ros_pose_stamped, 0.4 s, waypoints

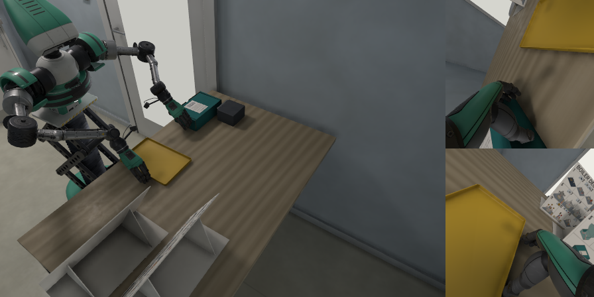R 562 -163 841, 0 0 -100, 98 -18 0, 96, tips 15 -13 123, 21 106 124, 3 106 125, -13 107 122, -28 104 102. L 559 215 860, 15 30 -94, -89 46 1, 80, tips 15 1 125, 22 -94 125, 4 -94 125, -13 -94 122, -27 -97 106. Base. Camera 1357 -885 1931, -32 65 -69, 90 43 -1
right_pose: {position: {x: 0.5617, y: -0.1625, z: 0.8411}, orientation: {x: -0.768, y: -0.640, z: -0.002, w: 0.001}}
right_gripper: {position: 0.0960}
right_thumb: {thumb_x: 0.0148, thumb_y: -0.0125, thumb_z: 0.1227}
right_index: {index_x: 0.0210, index_y: 0.1060, index_z: 0.1241}
right_middle: {middle_x: 0.0035, middle_y: 0.1058, middle_z: 0.1252}
right_ring: {ring_x: -0.0126, ring_y: 0.1066, ring_z: 0.1219}
right_little: {little_x: -0.0282, little_y: 0.1042, little_z: 0.1023}
left_pose: {position: {x: 0.5594, y: 0.2154, z: 0.8597}, orientation: {x: -0.514, y: 0.841, z: 0.091, w: 0.144}}
left_gripper: {position: 0.0798}
left_thumb: {thumb_x: 0.0151, thumb_y: 0.0008, thumb_z: 0.1246}
left_index: {index_x: 0.0215, index_y: -0.0936, index_z: 0.1251}
left_middle: {middle_x: 0.0036, middle_y: -0.0944, middle_z: 0.1251}
left_ring: {ring_x: -0.0129, ring_y: -0.0943, ring_z: 0.1218}
left_little: {little_x: -0.0274, little_y: -0.0965, little_z: 0.1060}
base: {forward: 0.0000, left: 0.0000, turn_left: 0.000}

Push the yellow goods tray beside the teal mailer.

right_pose: {position: {x: 0.5899, y: -0.1067, z: 0.8412}, orientation: {x: -0.765, y: -0.644, z: -0.003, w: 0.001}}
right_thumb: {thumb_x: 0.0150, thumb_y: -0.0124, thumb_z: 0.1229}
right_index: {index_x: 0.0211, index_y: 0.1061, index_z: 0.1241}
right_middle: {middle_x: 0.0035, middle_y: 0.1053, middle_z: 0.1252}
right_ring: {ring_x: -0.0125, ring_y: 0.1066, ring_z: 0.1219}
right_little: {little_x: -0.0278, little_y: 0.1040, little_z: 0.1027}
left_pose: {position: {x: 0.5572, y: 0.2140, z: 0.9030}, orientation: {x: -0.514, y: 0.841, z: 0.091, w: 0.144}}
left_gripper: {position: 0.0805}
left_thumb: {thumb_x: 0.0145, thumb_y: 0.0010, thumb_z: 0.1245}
left_index: {index_x: 0.0215, index_y: -0.0935, index_z: 0.1251}
left_middle: {middle_x: 0.0036, middle_y: -0.0946, middle_z: 0.1251}
left_ring: {ring_x: -0.0128, ring_y: -0.0941, ring_z: 0.1218}
left_little: {little_x: -0.0274, little_y: -0.0929, little_z: 0.1070}
base: {forward: 0.0001, left: 0.0000, turn_left: 0.000}
